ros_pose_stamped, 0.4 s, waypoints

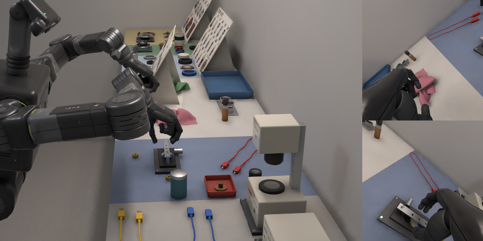R 477 8 79, 1 2 -100, 100 1 1, 39, tips 15 20 124, 23 73 126, 6 74 126, -10 38 62, -22 40 55. L 422 304 128, 0 0 -100, -100 2 0, 22, tips 16 -21 107, 16 -73 108, 6 -43 74, -10 -40 66, -21 -39 59. Base. Camera 381 -1491 733, 9 93 -37, 99 -10 0
right_pose: {position: {x: 0.4769, y: 0.0075, z: 0.0788}, orientation: {x: -0.704, y: -0.711, z: -0.012, w: 0.005}}
right_gripper: {position: 0.0386}
right_thumb: {thumb_x: 0.0152, thumb_y: 0.0199, thumb_z: 0.1245}
right_index: {index_x: 0.0234, index_y: 0.0733, index_z: 0.1257}
right_middle: {middle_x: 0.0063, middle_y: 0.0736, middle_z: 0.1256}
right_ring: {ring_x: -0.0096, ring_y: 0.0384, ring_z: 0.0618}
right_little: {little_x: -0.0216, little_y: 0.0402, little_z: 0.0546}
left_pose: {position: {x: 0.4220, y: 0.3037, z: 0.1277}, orientation: {x: 0.700, y: -0.714, z: 0.001, w: 0.001}}
left_gripper: {position: 0.0222}
left_thumb: {thumb_x: 0.0165, thumb_y: -0.0209, thumb_z: 0.1068}
left_index: {index_x: 0.0165, index_y: -0.0729, index_z: 0.1077}
left_middle: {middle_x: 0.0060, middle_y: -0.0435, middle_z: 0.0742}
left_ring: {ring_x: -0.0096, ring_y: -0.0403, ring_z: 0.0658}
left_little: {little_x: -0.0214, little_y: -0.0391, little_z: 0.0595}
base: {forward: 0.0000, left: 0.0000, turn_left: 0.000}

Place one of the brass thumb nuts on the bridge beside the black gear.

right_pose: {position: {x: 0.3987, y: 0.0381, z: 0.0826}, orientation: {x: -0.712, y: -0.702, z: 0.001, w: 0.000}}
right_gripper: {position: 0.0418}
right_thumb: {thumb_x: 0.0153, thumb_y: 0.0178, thumb_z: 0.1244}
right_index: {index_x: 0.0234, index_y: 0.0748, index_z: 0.1256}
right_middle: {middle_x: 0.0063, middle_y: 0.0753, middle_z: 0.1256}
right_ring: {ring_x: -0.0096, ring_y: 0.0402, ring_z: 0.0653}
right_little: {little_x: -0.0211, little_y: 0.0394, little_z: 0.0587}
left_pose: {position: {x: 0.4219, y: 0.3040, z: 0.1276}, orientation: {x: 0.700, y: -0.714, z: 0.002, w: 0.001}}
left_gripper: {position: 0.0224}
left_thumb: {thumb_x: 0.0164, thumb_y: -0.0210, thumb_z: 0.1068}
left_index: {index_x: 0.0163, index_y: -0.0729, index_z: 0.1077}
left_middle: {middle_x: 0.0065, middle_y: -0.0438, middle_z: 0.0746}
left_ring: {ring_x: -0.0096, ring_y: -0.0404, ring_z: 0.0660}
left_little: {little_x: -0.0211, little_y: -0.0394, little_z: 0.0586}
